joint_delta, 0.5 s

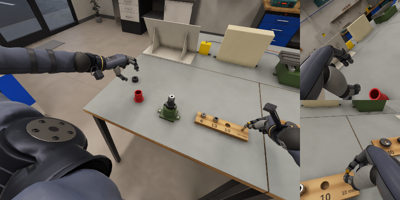R joints 53 33 -64 93 30 -57 89, 649 -83 933, 17 50 -85, 95 -33 0, 0, tips 15 37 124, 16 57 126, 6 44 68, -10 40 60, -21 40 55. L joints 44 108 -67 114 10 8 82, 474 455 1064, 47 -17 -87, -84 22 -50, 53, tips 15 -13 124, 24 -80 125, 6 -81 126, -10 -40 66, -21 -39 59. Torso joints 741. Base. Camera 113 50 1452, 53 43 -73, 62 -78 0

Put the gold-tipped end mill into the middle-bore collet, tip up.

R576474514562558393496500t501510497i502490496m500500496r500500497l500500497 L502499497499500501499500t500500500i500500500m500500500r500500500l500500499 B500500500
